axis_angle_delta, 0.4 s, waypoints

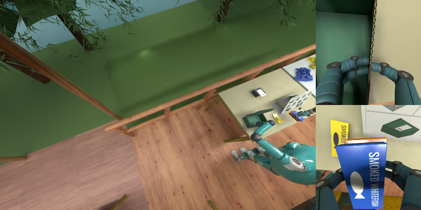R 409 -436 123, -1 1 -100, 21 -98 -1, 56, tips 0 -38 138, 12 35 136, -12 36 137. L 439 26 38, -2 -14 -99, -99 14 0, 0, tips 0 10 129, 12 -5 130, -12 -6 130. Base. Camera 570 1366 1616, 38 -6 -92, -31 -95 -7

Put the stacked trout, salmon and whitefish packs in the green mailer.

right position: 2.5 5.6 0.6; rotation: 0.00 0.00 1.00 17.7; gripper: 4.1; thumb: 0.0 1.0 -0.2; index: 0.0 -0.8 -0.2; middle: 0.0 -0.8 -0.1
left position: 2.7 -2.9 0.0; rotation: -0.02 -0.01 1.00 9.4; gripper: 0.0; thumb: 0.0 -0.6 -0.3; index: 0.0 0.5 -0.3; middle: 0.0 0.5 -0.3
base: 0.0 0.0 0.0
